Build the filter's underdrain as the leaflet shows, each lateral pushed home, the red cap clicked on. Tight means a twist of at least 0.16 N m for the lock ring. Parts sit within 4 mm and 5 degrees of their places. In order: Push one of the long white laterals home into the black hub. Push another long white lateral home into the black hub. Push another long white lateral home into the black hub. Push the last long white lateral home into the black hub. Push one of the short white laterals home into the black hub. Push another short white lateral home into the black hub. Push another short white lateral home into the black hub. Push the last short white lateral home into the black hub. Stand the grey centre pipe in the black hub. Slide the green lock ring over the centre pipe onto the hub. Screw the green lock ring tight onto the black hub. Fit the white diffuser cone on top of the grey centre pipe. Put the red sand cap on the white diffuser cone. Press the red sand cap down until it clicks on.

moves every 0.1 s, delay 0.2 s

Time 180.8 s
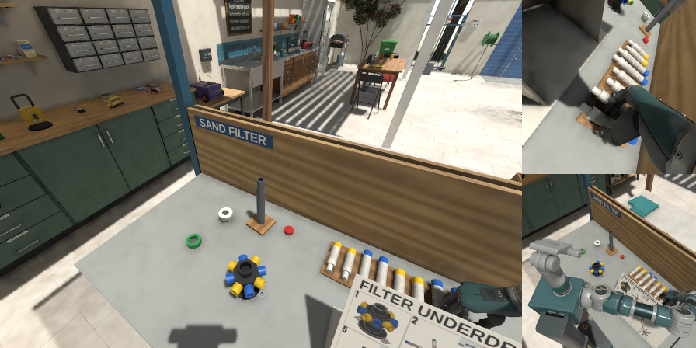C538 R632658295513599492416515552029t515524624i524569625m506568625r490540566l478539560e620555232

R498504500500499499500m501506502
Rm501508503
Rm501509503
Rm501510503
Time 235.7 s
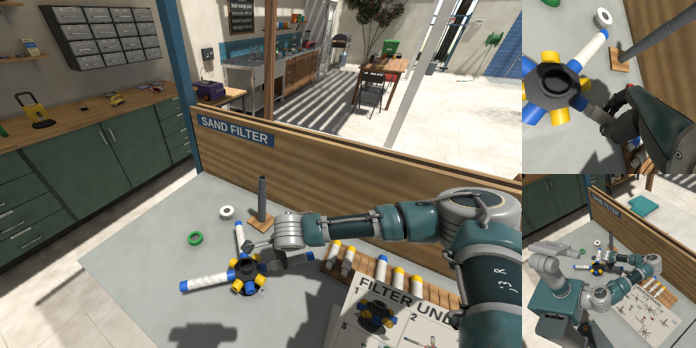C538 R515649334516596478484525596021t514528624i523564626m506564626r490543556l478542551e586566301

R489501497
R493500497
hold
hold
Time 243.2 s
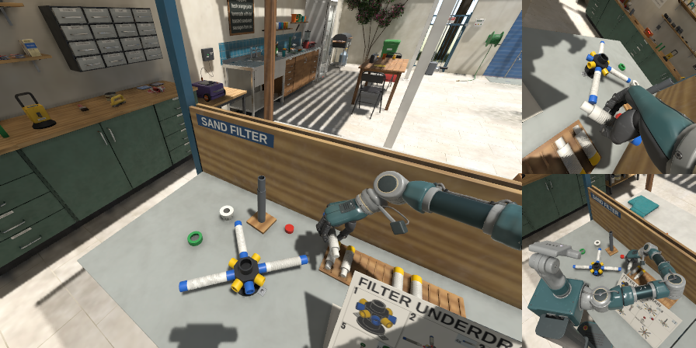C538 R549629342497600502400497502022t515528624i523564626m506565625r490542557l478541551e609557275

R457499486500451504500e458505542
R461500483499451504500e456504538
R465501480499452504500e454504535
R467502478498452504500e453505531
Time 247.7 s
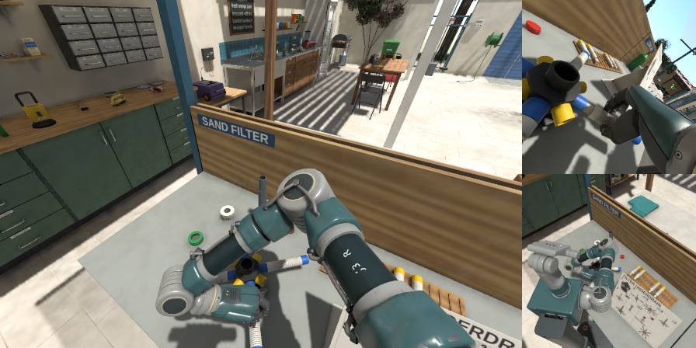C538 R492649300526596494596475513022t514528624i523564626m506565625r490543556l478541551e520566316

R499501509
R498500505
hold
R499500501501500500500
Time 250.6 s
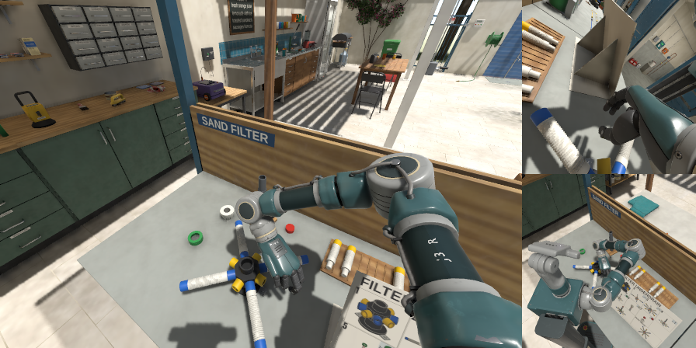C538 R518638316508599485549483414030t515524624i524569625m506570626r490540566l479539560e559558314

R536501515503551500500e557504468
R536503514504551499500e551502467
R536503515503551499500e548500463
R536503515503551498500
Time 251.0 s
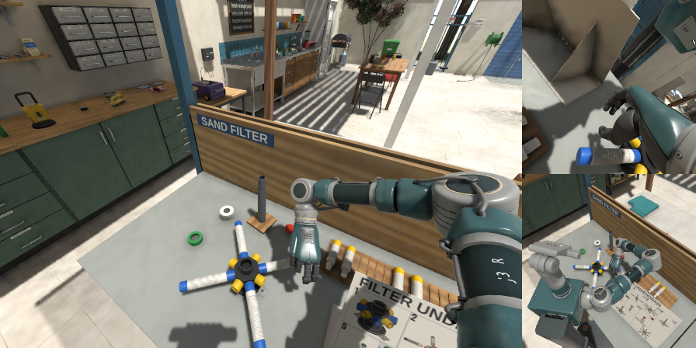C538 R532639322497599488480488403030t515524624i524569625m506570626r490540566l479539560e583559304

R535505515503551498500
R535506514503551497500
R535505515502551497500e531497460
R535506515501551497500
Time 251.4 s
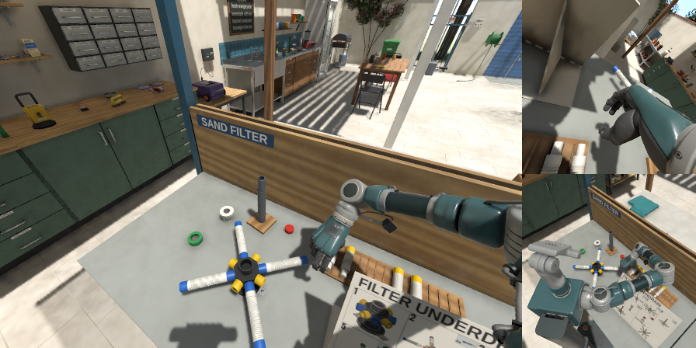C538 R547642329494600495420492441030t515524624i524569625m506570626r490540566l479539560e600560288

R534508515501550496500
R532510514501548496500
R528511512500542497500
R523511510500535498500
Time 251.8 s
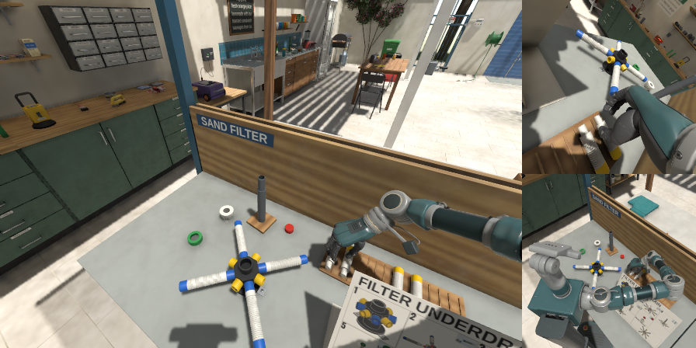C538 R562644336497600500400497507030t515524624i524569625m506570626r490540566l479539560e611559271

R515512507500524498500
R508511504500515499500
R503508501500507499500
hold
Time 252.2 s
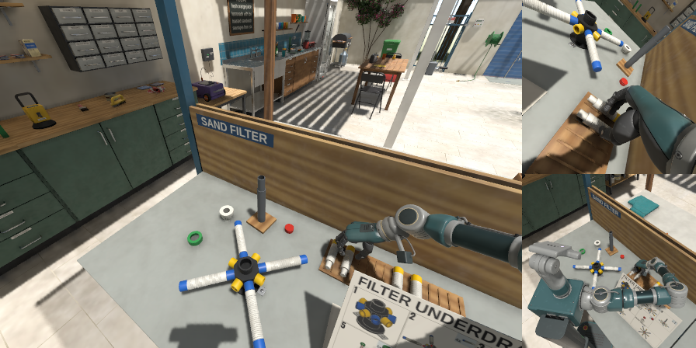C538 R571649340500600500413500549030t515524624i524569625m506570626r490540566l479539560e615560264

hold
hold
hold
hold
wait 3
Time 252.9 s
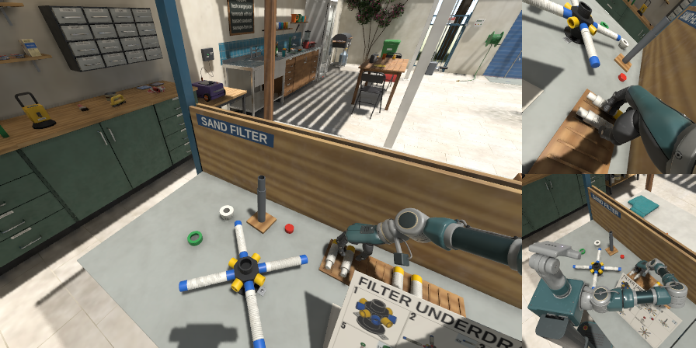C538 R571651340500600500415500553030t515524624i524569625m506570626r490540566l479539560e615560263

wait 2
R499506500e498499505
R500513501e496501509
R500518501
R500519500
R499515499
R499510499
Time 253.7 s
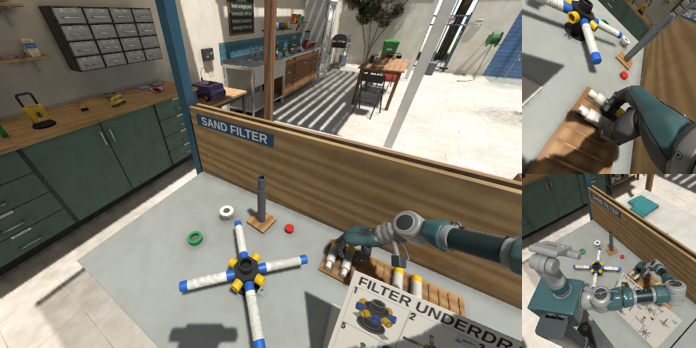C538 R572655341500600500415500553030t515524624i524569625m506570626r490540566l479539560e614561266

R498505498
hold
hold
Rm501504500
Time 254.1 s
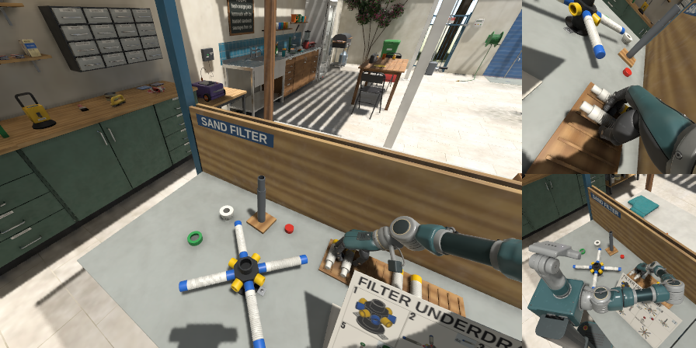C538 R572660341500600500415500553028t515524624i524569625m506567625r490540566l479539560e613563268

Rm501504501
Rt500505500i500496500m500497501
Rm500497501
Rt500505500i500496500m500501500
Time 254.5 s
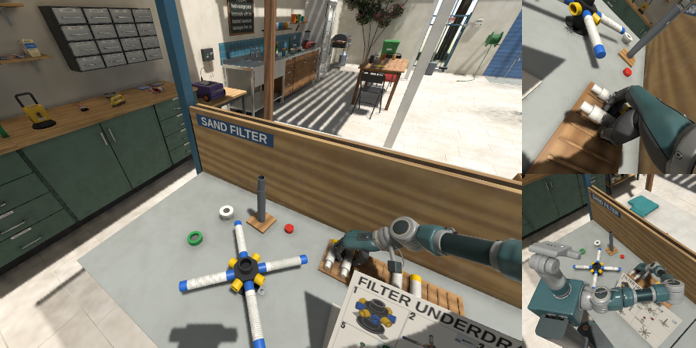C538 R572660341500600500415500553029t515524624i524569625m506568625r490540566l479539560e613563268

Rt500505499i499499500m500498499
Rt501516495i499494498m500493497r500500498l500501498
Rt503526491i498489496m499488495r500500497l501500497
R499495499t503528490i498487496m499486495l501501497
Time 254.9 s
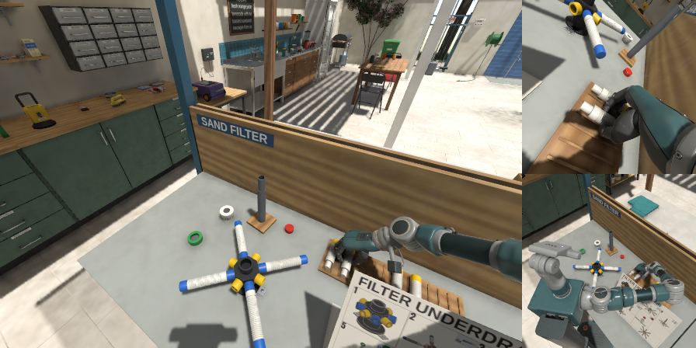C538 R572660341500600500415500553024t515527625i524566625m506566625r490540566l479539560e613563268

R499486499t503527490r500500497l501501497
R496471500501500500500i499487496m500486495r500500497
R490454500r500500497l500500498
R481444501501500499500r500500497l500500498
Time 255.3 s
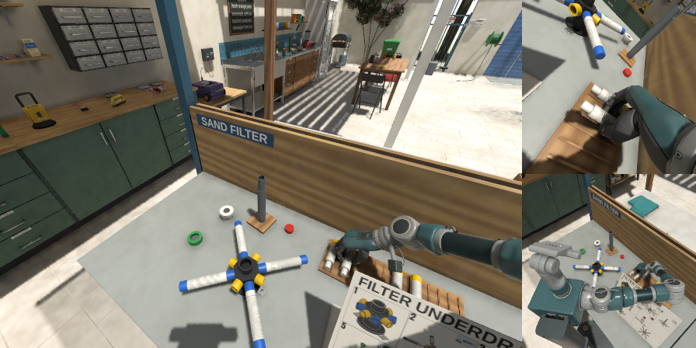C538 R572659341500600500415500553022t515529624i523566625m506565625r490540563l479540556e613562267

R469443503502501498500
R456452506503502498500r500501497l500501498
R446463508503503498500
R438476509503503498500e485484531
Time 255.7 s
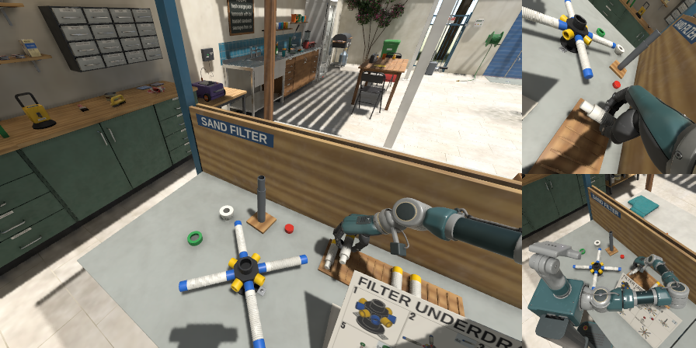C538 R565639342501600502415500553022t515529624i524566625m507566625r490540559l479540553e615557262

R434486509504503498500r499501499l500501499e478481541
R433496509504503498500
R433503508504503498500
R434510508504503498500r500501499
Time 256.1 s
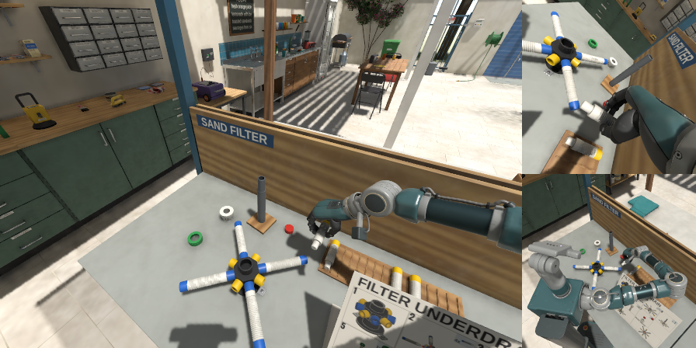C538 R542628347505600507417500556022t515529624i524566625m507566625r490541557l478541552e610552273

R437519508504503498500
R447529506504503498500
R460537504
R476537502502502499500
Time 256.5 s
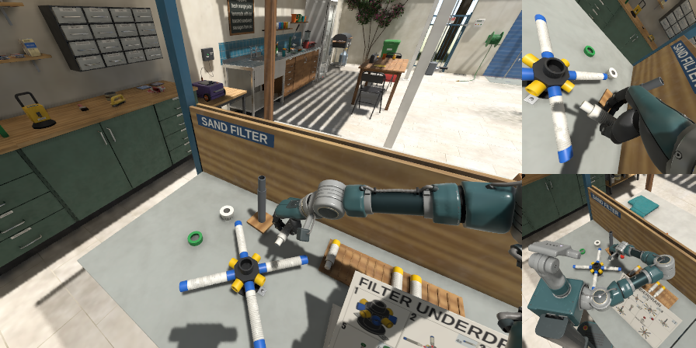C538 R516632351509599512419500559022t515529624i524566625m507566625r490542556l478542551e596550293

R490530501
R498519500e495512503
R500508499e498504501
R499502499e500501500
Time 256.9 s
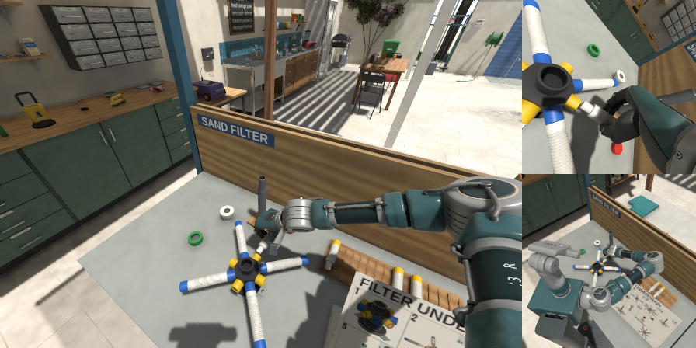C538 R505645353511598514421500561022t515529624i524566625m507566625r490543556l478542551e586561301

R499500499
hold
hold
hold
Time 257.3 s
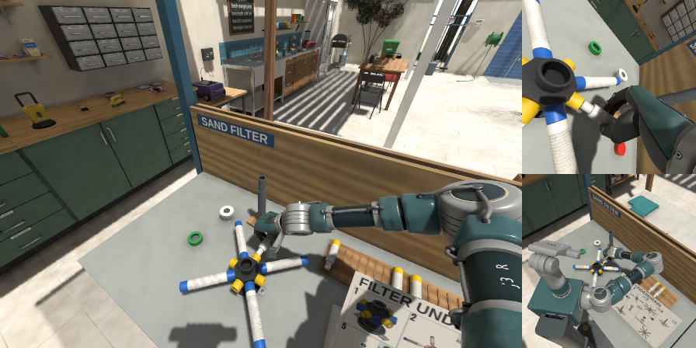C538 R504648353511598514421500561022t515529624i524566625m507566625r490543556l478542551e586562301

hold
R499499497502500499500
R499499495503500499500
R499499494502500499500
R499499496
R498498497
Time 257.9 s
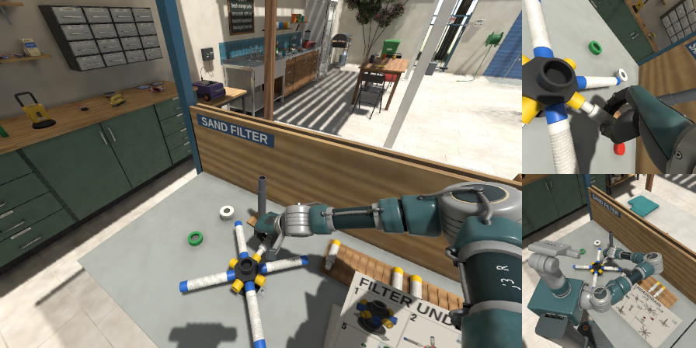C538 R505648353511598516421499561022t515529624i524566625m507566625r490543556l478542551e586563301

R499497497
R499499498498499501500
R498502498495497503500
R495505498491495505500
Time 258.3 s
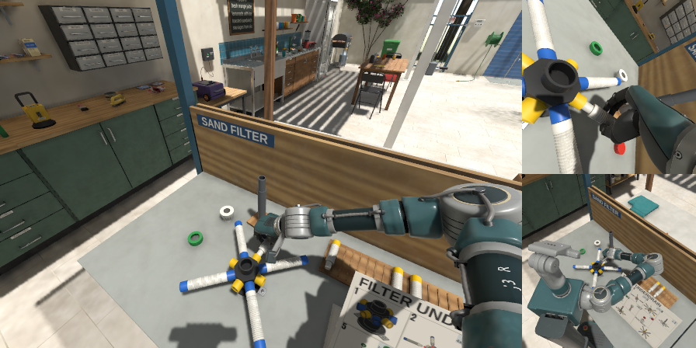C538 R504647352512598517421499561022t515529624i524566625m507566625r490543556l478542551e587563301

R493506497490494506500e490483508
R492504494492496505500
R492502490495498503500
R494501490497499502500
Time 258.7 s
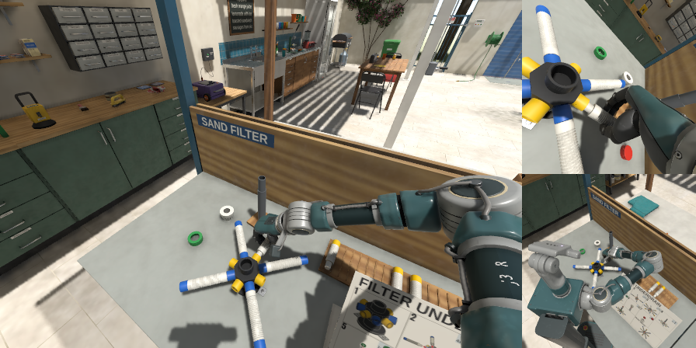C538 R503649351505600507417500556022t515529624i524566625m507566625r490543556l478542551e584559303

R496500493
hold
hold
Rt502520493i499490497m499489495
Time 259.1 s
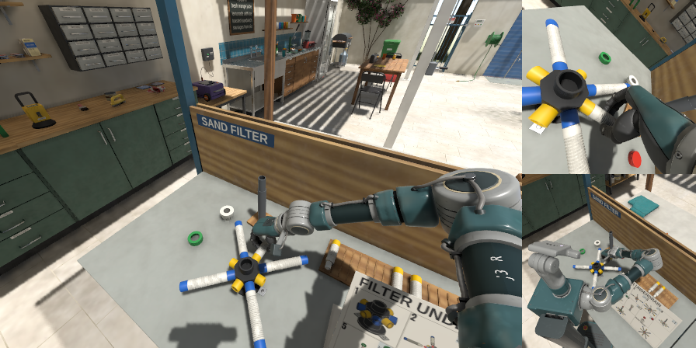C538 R501650348501600502416500554021t515529624i524566625m507566625r490543556l478542551e583558303

Rt501507498i500497499m500496498
Rt500499500i500501500m500501500
Rt500499500i500502500
Rt500499500i500502500m500502500
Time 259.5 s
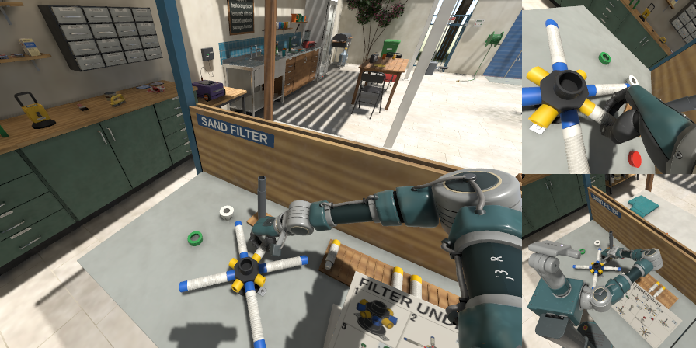C538 R500650348501600502416500554022t515528624i524566625m507566625r490543556l478542551e583558303

Rt500499500i500502500m500502500
Rt501498500i500502500m500502500
Ri500501500
R499498499i500499500r500500503l500498502
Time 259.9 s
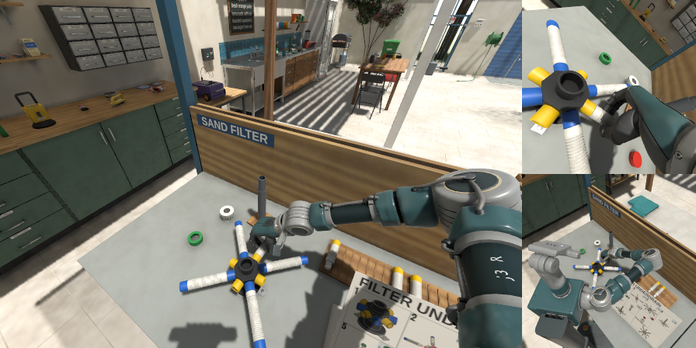C538 R500650348501600502416500554027t514526624i524568625m507568625r490543556l478542551e583558303

R501491499i500499500r500499504l500499503
R505482498r500497504l501498506
R520473499r500498505e521485485
R537470498i500501500r500499505l500500503
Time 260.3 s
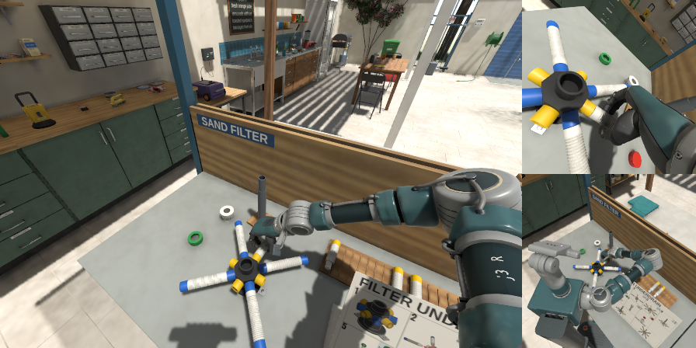C538 R501649348501600502416500554029t515525624i524569625m507569626r490542559l478540553e583557303

R553477499500499500500r500501503l500500502e540492466
R561489498499499500500r500500502l500500502
R564499499r500500502
R564504499499499500500
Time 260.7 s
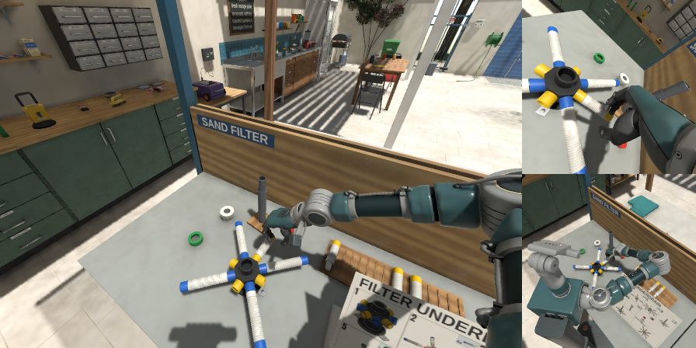C538 R514639348501600502416500554030t515525624i524569625m507570626r490540564l478540558e595552294

R564509499
R562513498499499500500
R555518498
R545521499500499500500
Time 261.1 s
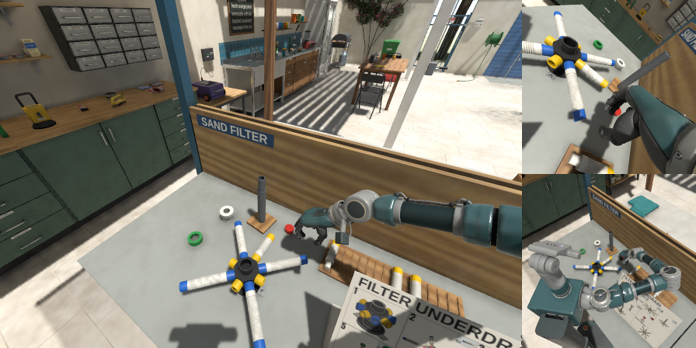C538 R540640347501600501415500553030t515525624i524570625m507569626r490540566l478539559e608556278

R528521500e502507496
R514519499e499506501
R503511499e498502504
Re499503501
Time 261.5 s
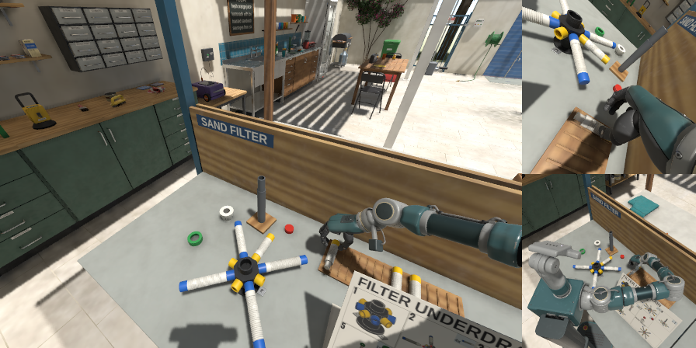C538 R559648347500600500415500553030t515525624i524570625m507569626r490540566l478539559e611561271

R499499499
hold
hold
hold
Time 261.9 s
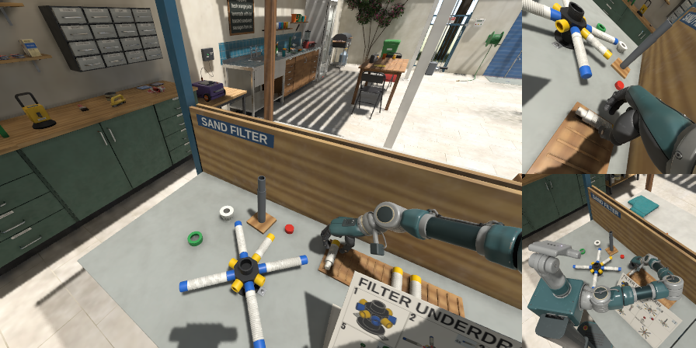C538 R561651347500600500415500552030t515525624i524570625m507569626r490540566l478539559e611562272

hold
R498507500
R498515501
R498520501
R498519500
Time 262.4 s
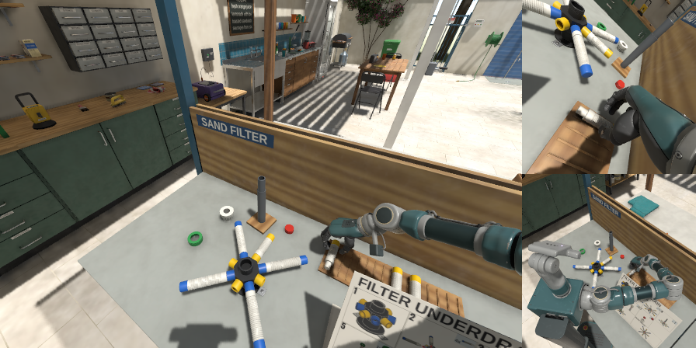C538 R561653347500600500415500553030t515525624i524570625m507569626r490540566l478539559e611562272

R499515499
R499511499e496505506
R499505499e498502503
Re499501502
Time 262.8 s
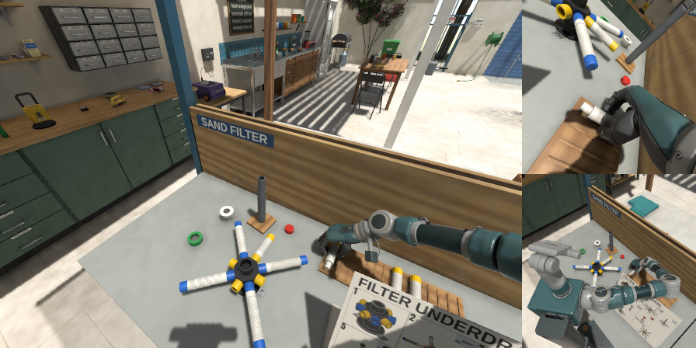C538 R560661347500600500415500552030t515525624i524570625m507569626r490540566l478539559e609566275

hold
hold
R499499499
Rt500505500i500496500m499494500
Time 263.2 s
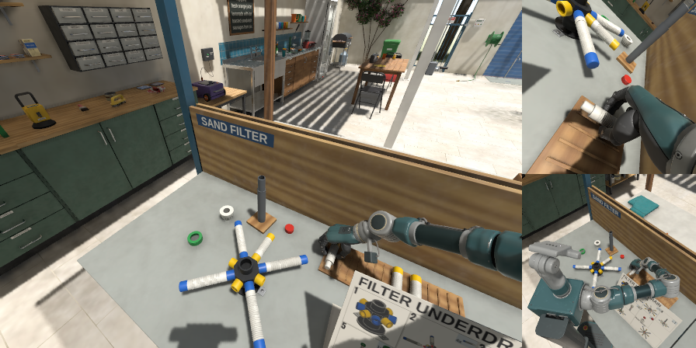C538 R560661347500600500415500552030t515525624i524570625m507569626r490540566l478539559e608565276

hold
Ri500496500m500494500
Rt500501499i499500500m500498499
Rt501512497i499496499m500494497r500500499l501500499
Rt502523493i498491497m499490495r500500497l501500497
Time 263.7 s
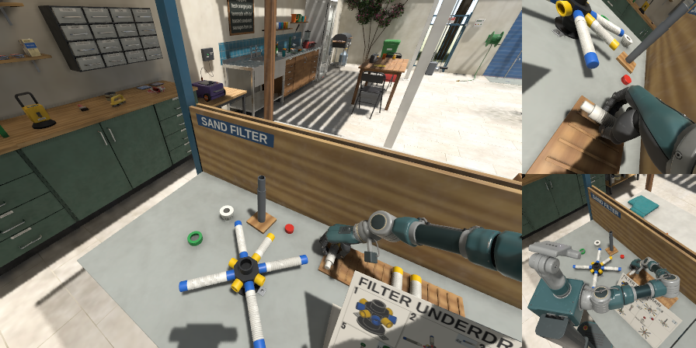C538 R560661348500600500415500552025t515526625i524566625m506566626r490540566l478539559e608565276

Rt503529490i498487496m499486494
Rr500500497l501500497
R498493498500499500500t502527490r500500497l500500498
R498483498r500500497l500500498
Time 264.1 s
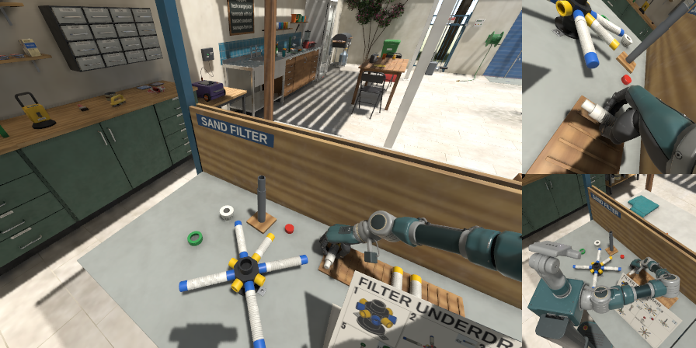C538 R560661348500600500415500552022t516528624i523566625m506565625r490540563l479539557e608565276

R495466499500498500500r500500497l500500498
R490448499501496500500
R480436499501492500500r500501497l500501498e506480492
R469435497501488500500e502480501
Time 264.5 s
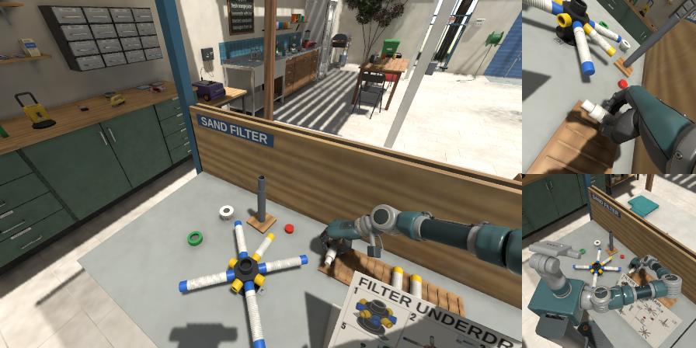C538 R559652347500600500414500551022t516529624i523566625m506565625r490540560l479540554e610563274

R456442497502482499500
R445452496502477499500t501526490r500501499l500501498
R437463496503474499500
R431474496503472500500e471492540
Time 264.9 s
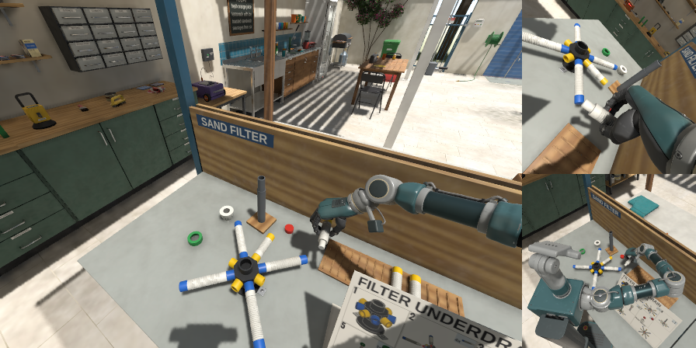C538 R546628347501600503405500533022t516529624i523566625m506565625r490541557l478541552e610555274

R428483495504470500500r499501499e464493544
R426491495504469501500e456496546
R426498495504469501500e450503545
R427502495503469502500e444509543
